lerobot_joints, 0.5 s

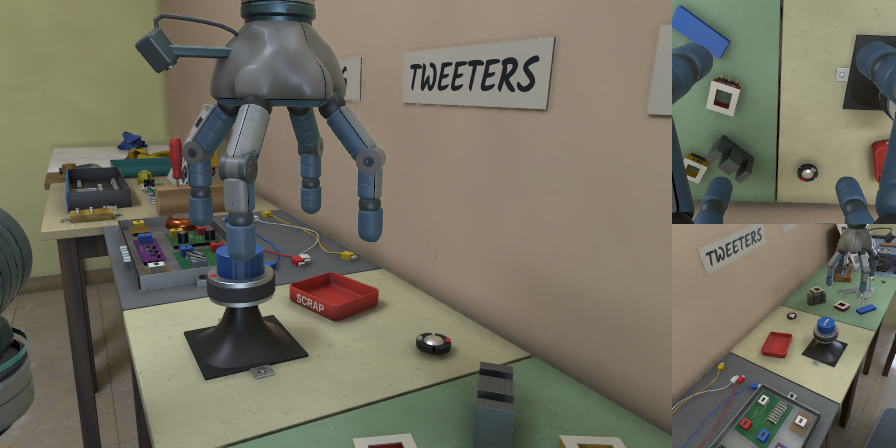R joints 18 -12 -10 101 6 90 -66, 490 -92 211, 0 0 -100, 59 80 0, 137, tips 0 -78 158, 79 0 158, 0 79 158, -79 0 158. Torso joints 462. Base. Camera 381 -520 318, 34 91 -25, 94 -35 1
{"j1.pos": 18.2, "j2.pos": -11.6, "j3.pos": -10.3, "j4.pos": 100.6, "j5.pos": 6.3, "j6.pos": 89.6, "j7.pos": -66.4, "grip.pos": 86, "thumb_x.pos": 0.0, "thumb_y.pos": -77.7, "thumb_z.pos": 157.8, "index_x.pos": 78.8, "index_y.pos": 0.0, "index_z.pos": 157.9, "middle_x.pos": 0.0, "middle_y.pos": 78.7, "middle_z.pos": 157.9, "ring_x.pos": -78.8, "ring_y.pos": 0.0, "ring_z.pos": 157.9, "t1.pos": 461.8, "forward.pos": 0.0, "left.pos": 0.0, "turn_left.pos": 0.0}

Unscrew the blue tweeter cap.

{"j1.pos": 1.0, "j2.pos": -3.8, "j3.pos": -11.0, "j4.pos": 100.9, "j5.pos": 27.1, "j6.pos": 89.8, "j7.pos": -17.0, "grip.pos": 61, "thumb_x.pos": 0.0, "thumb_y.pos": -56.2, "thumb_z.pos": 157.7, "index_x.pos": 58.2, "index_y.pos": 0.0, "index_z.pos": 157.8, "middle_x.pos": 0.0, "middle_y.pos": 58.2, "middle_z.pos": 157.8, "ring_x.pos": -58.2, "ring_y.pos": 0.0, "ring_z.pos": 157.8, "t1.pos": 462.1, "forward.pos": 0.2, "left.pos": 0.0, "turn_left.pos": 0.0}
